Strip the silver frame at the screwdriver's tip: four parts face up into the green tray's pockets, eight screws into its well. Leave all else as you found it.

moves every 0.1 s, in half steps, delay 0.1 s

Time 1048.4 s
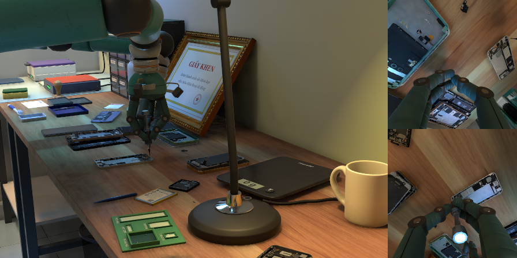C514 R470581555500600500402500522003t500491645i512509646m488513645e470506482 L466587595481595477466472410000t500506645i512496646m488497646e405526629

R496500501500604500500
R496502501500602500500e499492504
R496500501500602500500
R498498502500604500500
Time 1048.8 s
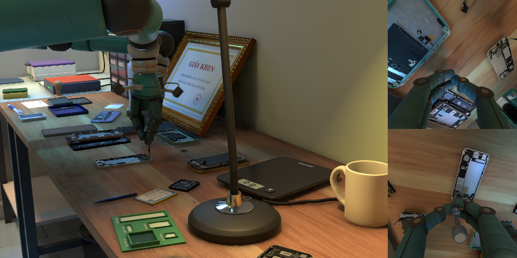C514 R469581555500600500453500588003t500491645i512509646m488513645e470504482 L466587595481595477467472410000t500506645i512496646m488497646e405526628

R498500502502604500500
R498500502502596500500e499490504
R498500500500562500500
hold
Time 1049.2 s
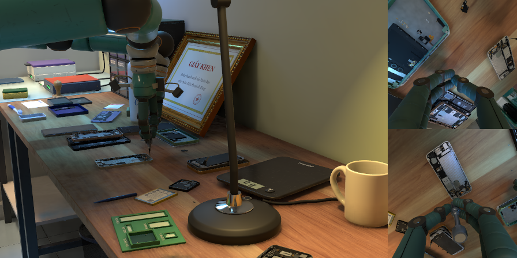C514 R469581555500600500522500598003t500491645i512509646m488513645e469503483 L466587595481595477467472410000t500506645i512496646m488497646e405526628

Rt500518491i500491497m500480491
Rt500514493i500495498m500483492
hold
hold
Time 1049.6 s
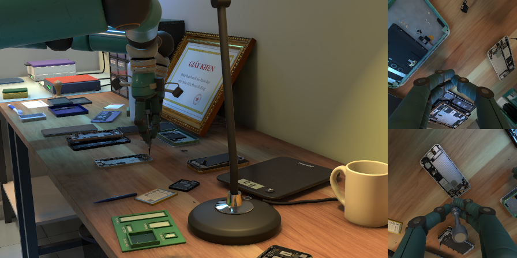C514 R469581555500600500526500597004t500490645i512509646m488513645e469503483 L466587595481595477466472410000t500506645i512496646m488497646e405526628

hold
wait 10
R500500502502544500500
R499500504502586500500
R499500504500604500500t500515493i500493497m500482492
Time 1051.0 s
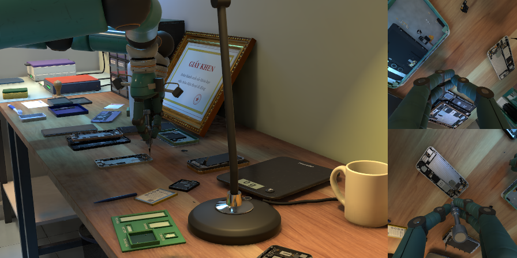C514 R469581555500600500546500589004t500490645i512509646m488513645e469503483 L466587595481595477467472410000t500506645i512496646m488497646e405526628

R501500504500604502500t500517491i500491496m500480491e499494506
R503500504502604500500t500520490i500489496m500479490
R502498502502606500500t500521489i500489495m500478489
R502498502500606500500e499492504
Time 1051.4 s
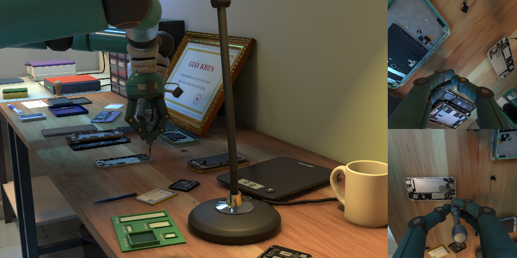C514 R469581556500600500597500523003t500491645i512509646m488513645e469503484 L466587595481595477466472410000t500506645i512496646m488497646e405526628

R504500501500606500500
R502500502500604500500
R504500501502604500500e498492502
R504500501502606500500
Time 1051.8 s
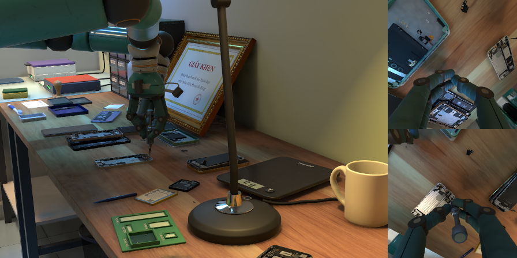C514 R470581556500600500586500448003t500491645i512509646m488513645e469501485 L466587595481595477467472410000t500506645i512496646m488497646e405526628

R504500499500598500500
R500506500500562500500
R500510502
R500512500500504500500t500518491i500491497m500480491
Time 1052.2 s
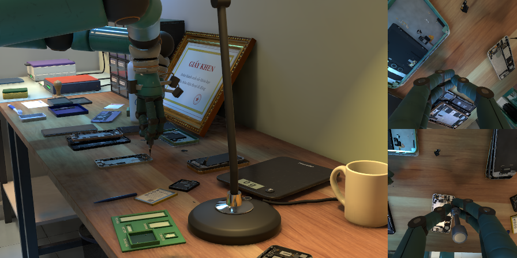C514 R470582557500600500553500415003t500491645i512509646m488513645e469501485 L466587595481595477467472410000t500506645i512496646m488497646e405526628

R500510500t500514494i500495498m500483493
R500508500
Rt500514493
R500504500
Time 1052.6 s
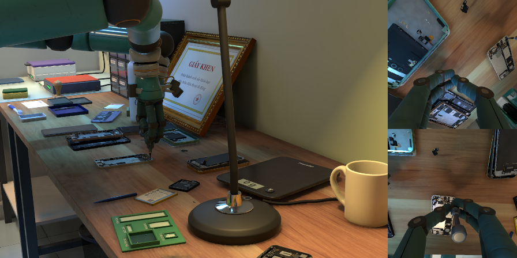C514 R470583557500600500553500415004t500490645i512509646m488513646e469502485 L466587595481595477466472410000t500506645i512496646m488497646e405526628

hold
R500504500t500515492i500493497m500482492
Rt500517491i500491496m500480491
Rt500520490i500489495m500479490
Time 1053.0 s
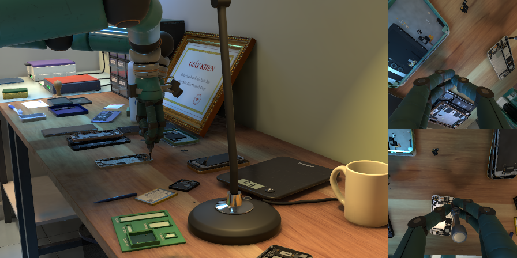C514 R470583557500600500553500415004t500491645i512509646m488513646e469502485 L466587595481595477467472410000t500506645i512496646m488497646e405526628

Rt500520489m500478489
hold
hold
hold
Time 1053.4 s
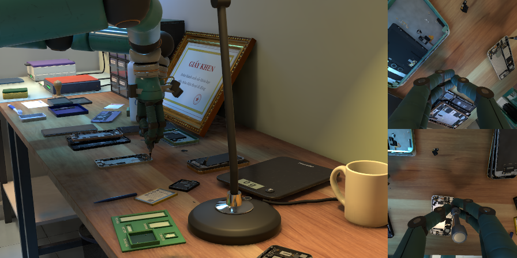C514 R470583557500600500553500415003t500491645i512509646m488513645e469502485 L466587595481595477467472410000t500506645i512496646m488497646e405526628

hold
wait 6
R500500500
R500498500
R500498500t500518491i500491496m500480491
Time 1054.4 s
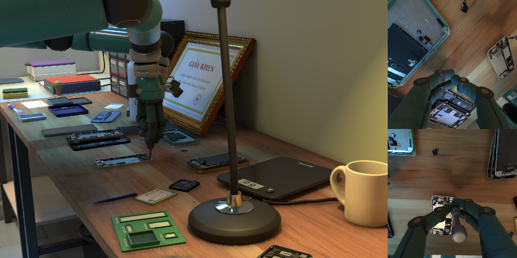C514 R470583557500600500553500415003t500491645i512509646m488513645e469502485 L466587595481595477467472410000t500506645i512496646m488497646e405526628

R498498500t500514494i500494498m500483493
R498500500e498490502
R500502500t500514493e499492504
R500504500
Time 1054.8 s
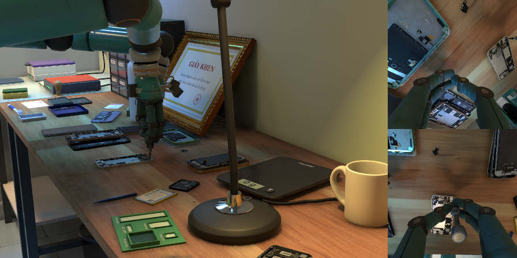C514 R470583557500600500553500415004t500490645i512509646m488513646e469501486 L466587595481595477466472410000t500506645i512496646m488497646e405526628

hold
Rt500517492i500492497m500481492
Rt500519491i500490496m500480491
R500504500t500521489i500489495m500478490
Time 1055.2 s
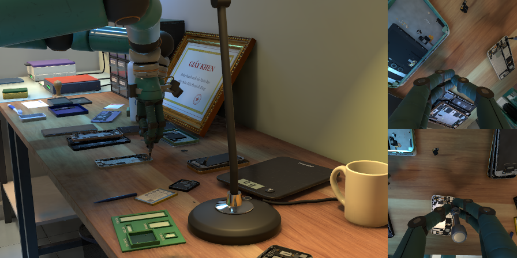C514 R470583557500600500553500415004t500490645i512509646m488513646e469501486 L466587595481595477466472410000t500506645i512496646m488497646e405526629

hold
hold
hold
hold
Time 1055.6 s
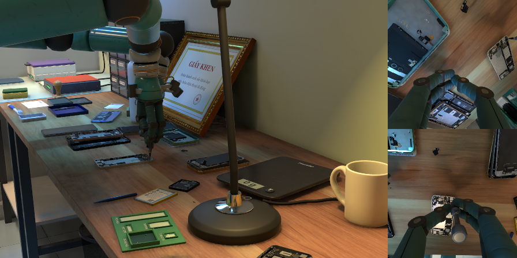C514 R470583557500600500553500415003t500491645i512509646m488513645e469501486 L466587595481595477467472410000t500506645i512496646m488497646e405526629

hold
hold
hold
hold
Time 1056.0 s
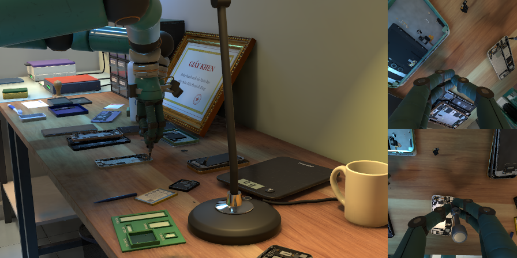C514 R470583557500600500553500415003t500491645i512509646m488513645e469501486 L466587595481595477467472410000t500506645i512496646m488497646e405526629

hold
hold
hold
R500502498
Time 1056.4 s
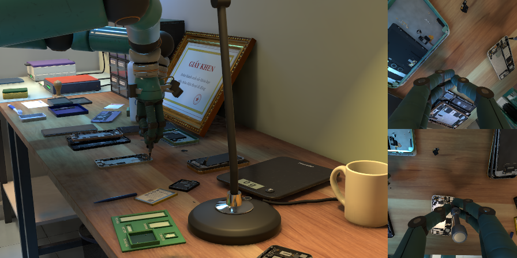C514 R470583557500600500553500415003t500491645i512509646m488513645e469501486 L466587595481595477466472410000t500506645i512496646m488497646e405526629

R500498498
hold
Rt500515492i500493497m500482492
R500502500t500514493i500494497m500483492
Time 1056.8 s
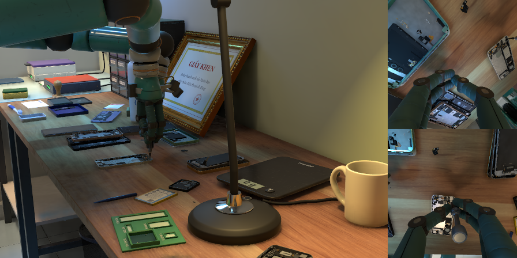C514 R470583556500600500553500415003t500491645i512509646m488513646e469501486 L466587595481595477466472410000t500506645i512496646m488497646e405526629

hold
R502504500
hold
R500504500t500515492m500482492
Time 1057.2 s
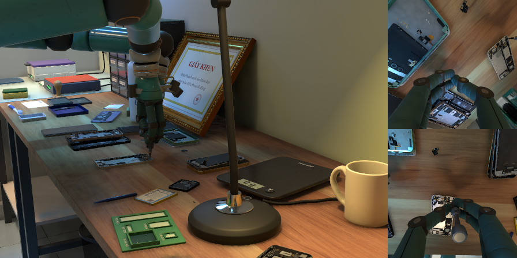C514 R470583556500600500553500415004t500490645i512509646m488513645e469501486 L466587595481595477466472410000t500506645i512496646m488497646e405526629

Rt500518491i500491496m500481491
Rt500520490i500490496m500479491
Rt500521489i500489496m500478490
hold
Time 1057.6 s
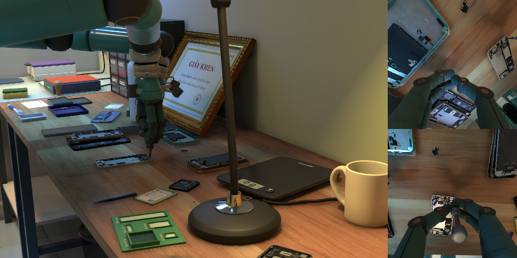C514 R470583557500600500553500415003t500491645i512509646m488513645e469501486 L466587595481595477467472410000t500506645i512496646m488497646e405526629

Ri500489495
hold
hold
hold
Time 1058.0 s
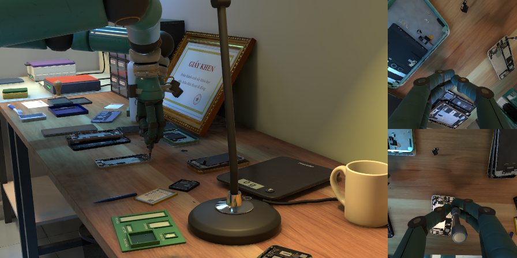C514 R470583557500600500553500415003t500491645i512509646m488513645e469501486 L466587595481595477467472410000t500506645i512496646m488497646e405526629

hold
hold
hold
hold
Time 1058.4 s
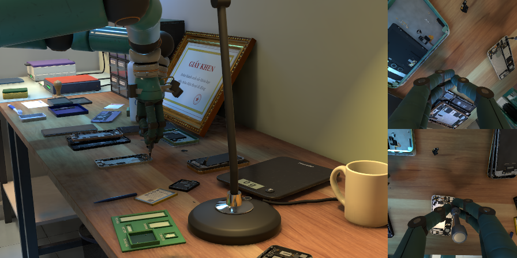C514 R470583557500600500553500415003t500491645i512509646m488513645e469501486 L466587595481595477466472410000t500506645i512496646m488497646e405526629

hold
R500504500500468500500
R498504500500436500500
R498504500500412500500
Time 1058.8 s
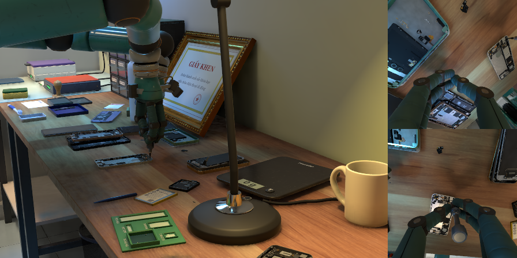C514 R470583557500600500570500429003t500491645i512509646m488513645e469502485 L466587595481595477466472410000t500506645i512496646m488497646e405526629

R496504501498398500500e500504502
R496504499498392500500
R496504499500390500500
R497504496500390500500e501506496
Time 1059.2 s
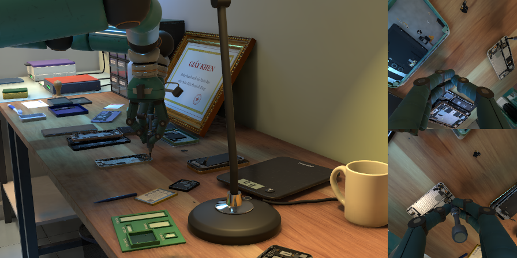C514 R469583557500600500600500497003t500491645i512509646m488513645e469503485 L466587595481595477467472410000t500506645i512496646m488497646e405526628

R497504496498390500500
R497504496498392500500
R499504496500392500500e501506494
R499504496500390500500
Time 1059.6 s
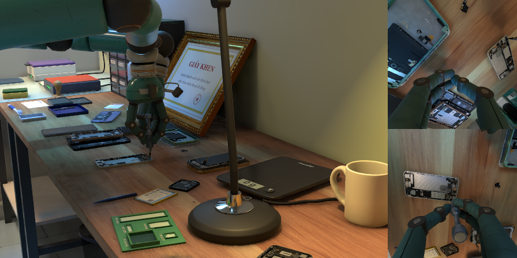C514 R469583556500600500572500570003t500491645i512509646m488513645e470504484 L466587595481595477466472410000t500506645i512496646m488497646e405526629

R499504494498390500500
R501504494498392500500e501506494
R501504496498400500500
R502504498500434500500
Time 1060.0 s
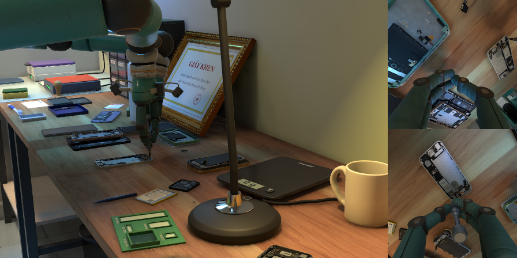C514 R469583555501600500502500600003t500491645i512509646m488513645e470505483 L466587595481595477467472410000t500506645i512496646m488497646e405526628

hold
hold
hold
hold
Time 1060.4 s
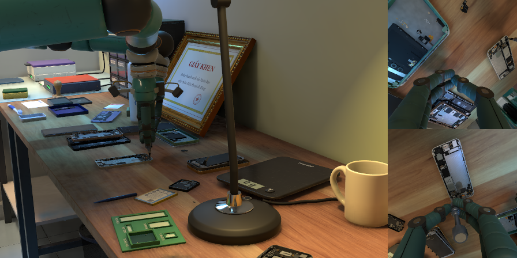C514 R469583555501600500491500600003t500491645i512509646m488513645e470506483 L466587595481595477466472410000t500506645i512496646m488497646e405526628

hold
hold
hold
hold
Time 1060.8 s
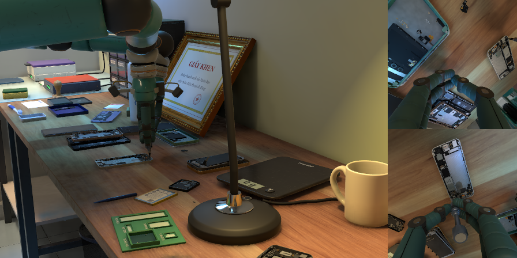C514 R469583555501600500491500600003t500491645i512509646m488513645e470506483 L466587595481595477466472410000t500506645i512496646m488497646e405526628

hold
hold
hold
hold
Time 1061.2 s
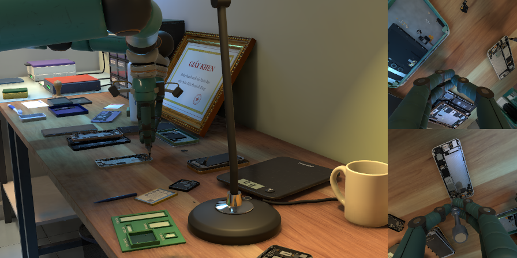C514 R469583555501600500491500600003t500491645i512509646m488513645e470506483 L466587595481595477466472410000t500506645i512496646m488497646e405526628

R500506498498472500500
R499506496498444500500e500500500
R501504496498424500500
R503504495498412500500
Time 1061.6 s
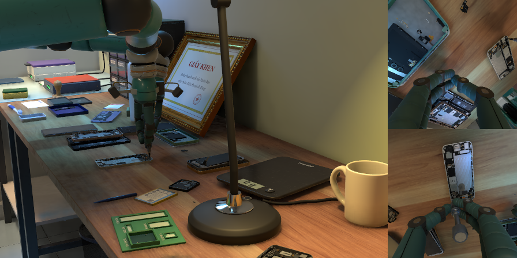C514 R469583555501600500457500590003t500491645i512509646m488513645e470506483 L466587595481595477466472410000t500506645i512496646m488497646e405526628

R504506497498404500500e500502500
R504506497498404500500
R502504498498404500500
R504504499498404502500
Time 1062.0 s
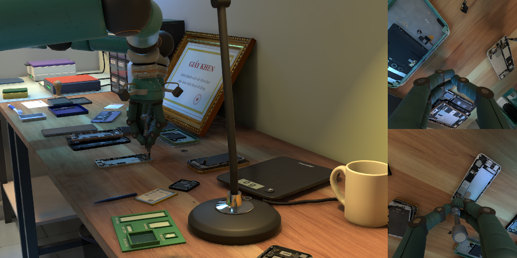C514 R470583555501600500409501542003t500491645i512509646m488513645e470506482 L466587595481595477467472410000t500506645i512496646m488497646e405526628

R504506499498404502500e500502502
R502506502500404500500
R502504502500404500500
R504504501498404500500
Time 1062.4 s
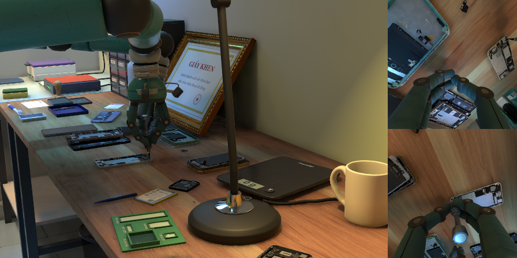C514 R470583555500600500404500473003t500491645i512509646m488513645e470507482 L466587595481595477466472410000t500506645i512496646m488497646e405526628

R504506501498404500500e501504504
R502506502500404500500 L500500500
R500504502500404500500
R500504502500410500500
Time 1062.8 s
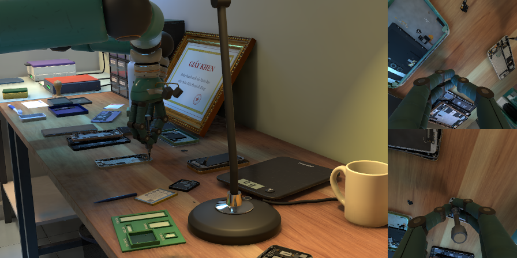C514 R471583556500600500444500417003t500491645i512509646m488513645e470508483 L466587595481595477466472410000t500506645i512496646m488497646e405526629

R500506502500444500500e500502502
R500506500500480498500
hold
R502504498498500500500
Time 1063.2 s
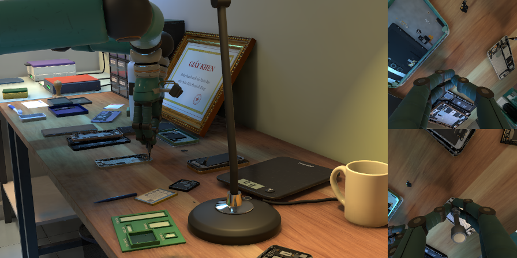C514 R471583556501600500466500406003t500491645i512509646m488513645e470508483 L466587595481595477466472410000t500506645i512496646m488497646e405526629

hold
R502504500500500500500
hold
hold
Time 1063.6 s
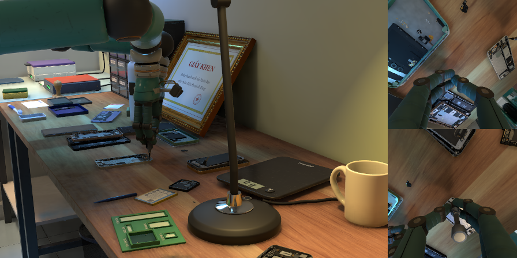C514 R471583556500600500467500406003t500491645i512509646m488513645e470508483 L466587595481595477466472410000t500506645i512496646m488497646e405526629

hold
hold
hold
hold
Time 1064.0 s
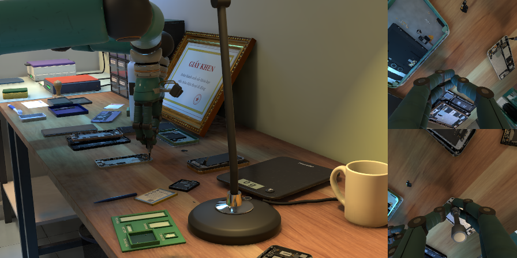C514 R471583556500600500467500406003t500491645i512509646m488513645e470508483 L466587595481595477466472410000t500506645i512496646m488497646e405526629

hold
hold
hold
R500502498
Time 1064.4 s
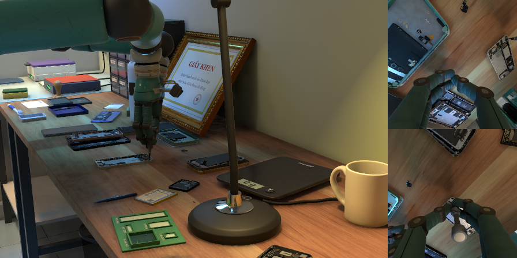C514 R471583556500600500467500406003t500491645i512509646m488513645e470508483 L466587595481595477466472410000t500506645i512496646m488497646e405526629

R500498498
Rt500515493i500494498m500482492
R500498502t500514493i500495498m500483492
hold
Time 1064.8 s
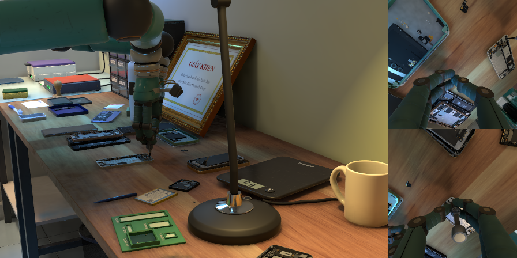C514 R471583556500600500467500406004t500490645i512509646m488513645e470508483 L466587595481595477466472410000t500506645i512496646m488497646e405526629

R500502502
R500504500
hold
R500502500
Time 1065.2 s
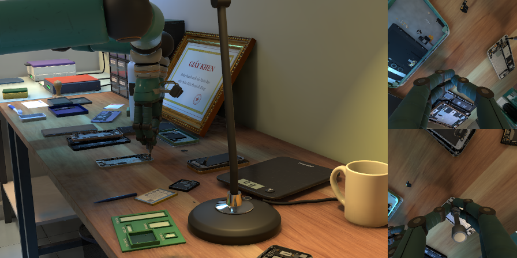C514 R471584556500600500467500406004t500490645i512509646m488513645e470508483 L466587595481595477466472410000t500506645i512496646m488497646e405526629

hold
hold
hold
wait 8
R500496500
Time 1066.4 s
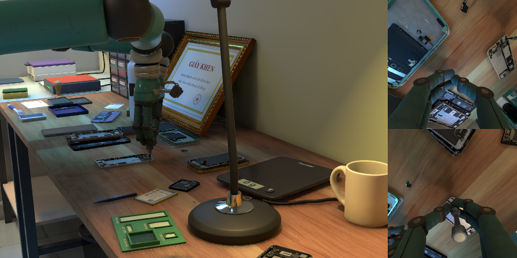C514 R471584556500600500467500406004t500490645i512509646m488513645e470508483 L466587595481595477466472410000t500506645i512496646m488497646e405526629

R500492500
hold
hold
R502498500
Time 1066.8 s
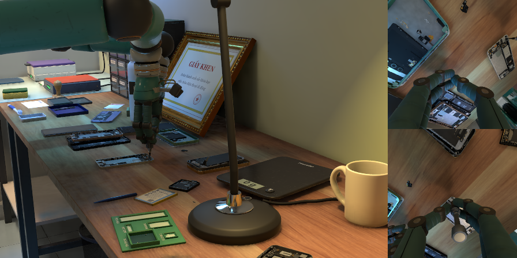C514 R471583556500600500467500406004t500490645i512509646m488513645e470508483 L466587595481595477466472410000t500506645i512496646m488497646e405526629

R504500499
hold
R502504500
R500504500
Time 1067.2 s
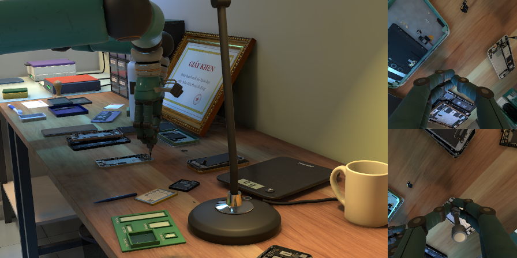C514 R471583556500600500467500406004t500490645i512509646m488513645e470508483 L466587595481595477466472410000t500506645i512496646m488497646e405526629

R500504500
R500504500
R500506498
Rt500517492i500492497m500481492
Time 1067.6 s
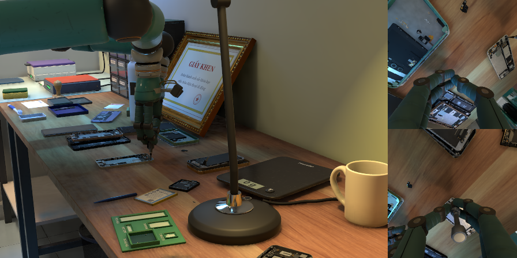C514 R471583556500600500467500406004t500490645i512509646m488513645e470508483 L466587595481595477466472410000t500506645i512496646m488497646e405526629

Rt500519490i500491496m500480491
Rt500521489i500489495m500478490
hold
hold
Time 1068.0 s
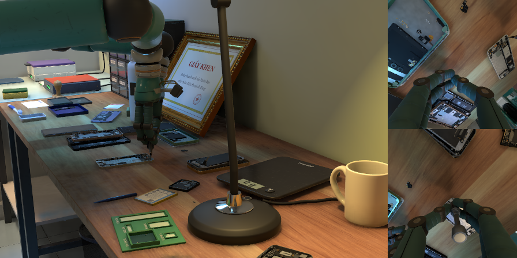C514 R471583556500600500467500406003t500491645i512509646m488513645e470508483 L466587595481595477467472410000t500506645i512496646m488497646e405526629

hold
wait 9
R500502500
R500498500
hold
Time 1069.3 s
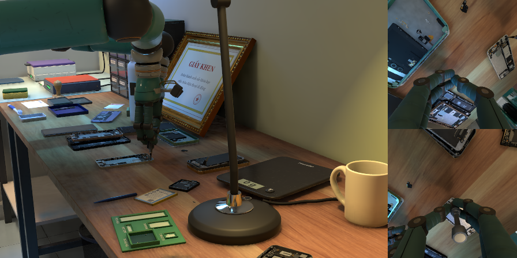C514 R471583556500600500467500406003t500491645i512509646m488513645e470508483 L466587595481595477466472410000t500506645i512496646m488497646e405526629

Rt500515492i500494498m500482492
R500500500t500514493i500495498m500483492
R500502500m500483493
R500504500
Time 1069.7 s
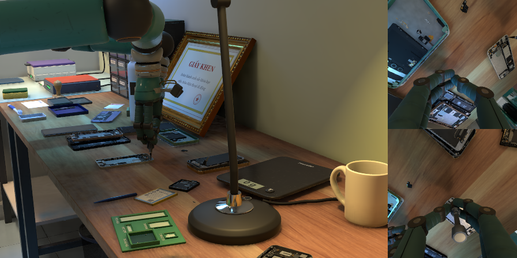C514 R471583556500600500467500406004t500490645i512509646m488513645e470508483 L466587595481595477466472410000t500506645i512496646m488497646e405526629

R500504500
Rt500516492i500493497m500482492
Rt500518491i500492497m500480491
Rt500520490i500490496m500479490
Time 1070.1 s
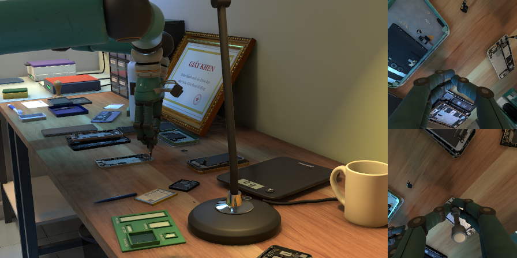C514 R471583556500600500467500406004t500490645i512509646m488513645e470508483 L466587595481595477466472410000t500506645i512496646m488497646e405526629

Rt500521489i500489496m500478490
hold
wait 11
R500502500
R498500500
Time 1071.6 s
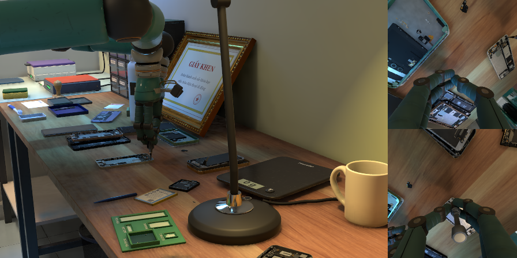C514 R471583556500600500467500406003t500491645i512509646m488513645e470508483 L466587595481595477466472410000t500506645i512496646m488497646e405526629

R498496500
R500492500t500518491i500491496m500480491
R500488500t500514493i500494497m500483492
R500486500500508500500
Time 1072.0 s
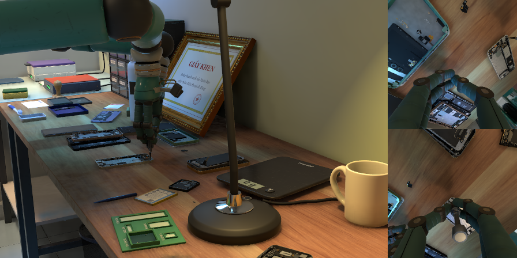C514 R471582556500600500467500406003t500491645i512509646m488513646e470508483 L466587595481595477466472410000t500506645i512496646m488497646e405526629

R500490498500542500500e498486500
R501496496500580500500
R499500496500600500500
R499504496500604500500t500517492i500492497m500481492
